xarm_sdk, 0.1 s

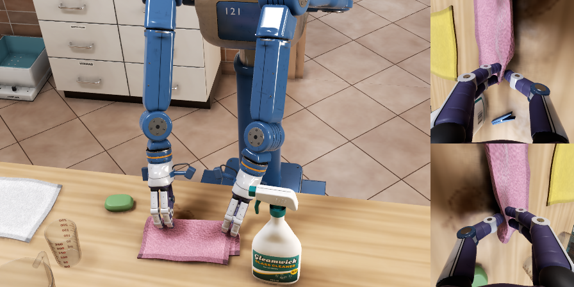R 673 -118 40, 46 15 -88, 89 0 46, 4, tips 0 -6 143, 12 12 147, -12 18 146. L 672 37 41, 43 -27 -86, -89 1 -45, 5, tips 0 11 145, 12 -9 147, -12 -14 146. Camera 1586 227 1113, -73 -17 -66, -19 98 -5
right.set_servo_cartesian([672.9, -117.9, 40.0, 152.4, -7.5, 93.8])
right.set_gripper_position(25)
right.move_thumb(0.0, -6.0, 143.3)
right.move_index(11.5, 11.8, 146.8)
right.move_middle(-11.5, 17.8, 145.7)
left.set_servo_cartesian([671.8, 37.3, 40.8, -152.4, -13.8, -97.7])
left.set_gripper_position(35)
left.move_thumb(0.0, 10.8, 144.9)
left.move_index(11.5, -8.8, 147.4)
left.move_middle(-11.5, -14.2, 145.9)

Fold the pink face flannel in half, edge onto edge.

right.set_servo_cartesian([657.9, -117.4, 33.1, 150.5, -7.9, 94.0])
right.set_gripper_position(0)
right.move_thumb(0.0, 3.4, 138.8)
right.move_index(11.5, 0.2, 142.0)
right.move_middle(-11.5, 11.1, 143.3)
left.set_servo_cartesian([657.5, 37.7, 33.8, -150.5, -15.9, -99.1])
left.set_gripper_position(0)
left.move_thumb(0.0, 3.3, 141.9)
left.move_index(11.5, -0.3, 143.8)
left.move_middle(-11.5, -9.7, 144.4)
